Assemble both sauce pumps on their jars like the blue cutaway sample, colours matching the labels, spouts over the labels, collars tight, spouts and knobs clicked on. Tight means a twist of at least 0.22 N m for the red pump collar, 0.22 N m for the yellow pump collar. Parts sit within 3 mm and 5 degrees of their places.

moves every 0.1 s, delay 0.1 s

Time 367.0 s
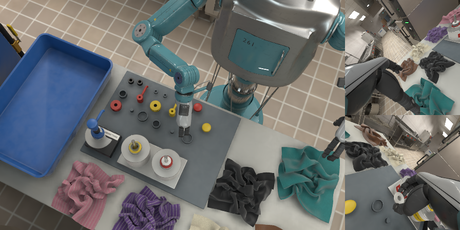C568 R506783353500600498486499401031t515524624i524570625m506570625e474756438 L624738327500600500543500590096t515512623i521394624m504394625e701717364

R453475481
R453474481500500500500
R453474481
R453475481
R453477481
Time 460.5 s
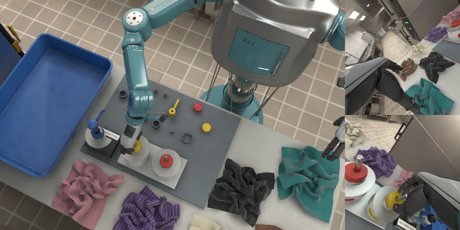C568 R464782337500600509466508406033t515523624i524571625m506571625e468728428 L624739327500600500543500590096t515512623i521394624m504394625e701717364

R499499499499452499500
R499499499499454499500
R500500499499454500500
R501502500500459500500
R501508500500480500500
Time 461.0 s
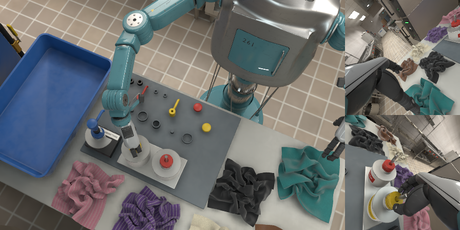C568 R464782337495600505545507411033t515523624i524571625m506571625e472730422 L624738327500600500543500590096t515512623i521394624m504394625e701717363

R500513500500504500500
R498510500500525501500
R498507502501538501500e487495520
R498506502501544500500e489493517
R498506502501545500500t501504500i500498500m500498500e495500510
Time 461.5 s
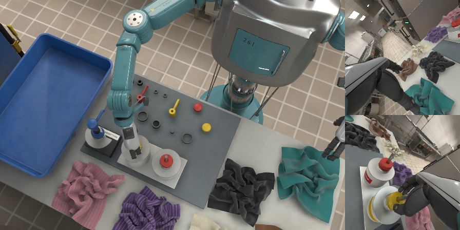C568 R464784336497600507505507400034t514523624i524572625m507572625e468729428 L624738327500600500543500590096t515512623i521394624m504394625e701717364

R499506502500546500500t501506500i500497500m500497500
R499506502500550500500
R499506502501554500500
R499507501501557500500t501502499
R500506501501559501500t501501500i499498500m500498500e524501466
